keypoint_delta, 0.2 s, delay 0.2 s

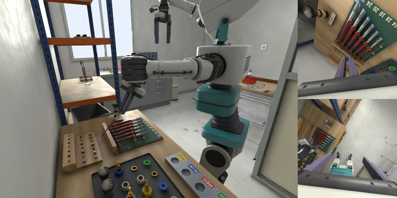R 95 -22 1067, 0 100 0, 62 0 78, 128. L -157 346 757, -48 87 -11, 84 42 -33, 11. Base. Camera 1316, -1 34 94, 100 2 0

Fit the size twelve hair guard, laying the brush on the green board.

R500500500 L556539505480484474502497477 B500500500
